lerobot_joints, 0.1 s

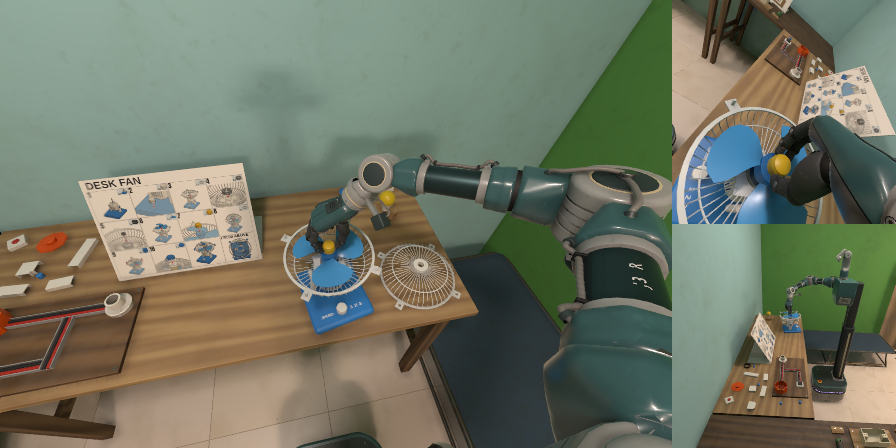R joints 83 48 -97 97 110 -50 -47, 512 -74 207, -1 0 -100, 9 100 0, 22, tips 14 28 124, 24 66 125, 6 65 125, -10 40 59, -21 40 53. Torso joints 806. Base. Camera 131 -19 725, 65 -12 -75, -19 -98 0
{"j1.pos": 82.6, "j2.pos": 47.8, "j3.pos": -97.4, "j4.pos": 97.0, "j5.pos": 110.4, "j6.pos": -49.6, "j7.pos": -47.2, "grip.pos": 23, "thumb_x.pos": 14.5, "thumb_y.pos": 28.2, "thumb_z.pos": 124.0, "index_x.pos": 23.7, "index_y.pos": 66.2, "index_z.pos": 125.3, "middle_x.pos": 6.2, "middle_y.pos": 64.9, "middle_z.pos": 124.8, "ring_x.pos": -9.6, "ring_y.pos": 39.6, "ring_z.pos": 58.6, "little_x.pos": -21.2, "little_y.pos": 39.9, "little_z.pos": 52.9, "t1.pos": 806.5, "forward.pos": 0.0, "left.pos": 0.0, "turn_left.pos": 0.0}

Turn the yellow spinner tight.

{"j1.pos": 86.8, "j2.pos": 51.1, "j3.pos": -103.9, "j4.pos": 105.6, "j5.pos": 93.7, "j6.pos": -38.2, "j7.pos": -15.6, "grip.pos": 8, "thumb_x.pos": 17.5, "thumb_y.pos": 38.2, "thumb_z.pos": 122.0, "index_x.pos": 22.6, "index_y.pos": 60.9, "index_z.pos": 124.3, "middle_x.pos": 6.2, "middle_y.pos": 59.5, "middle_z.pos": 122.7, "ring_x.pos": -9.7, "ring_y.pos": 40.5, "ring_z.pos": 57.8, "little_x.pos": -21.0, "little_y.pos": 40.6, "little_z.pos": 52.1, "t1.pos": 805.9, "forward.pos": 0.0, "left.pos": -0.1, "turn_left.pos": 0.0}
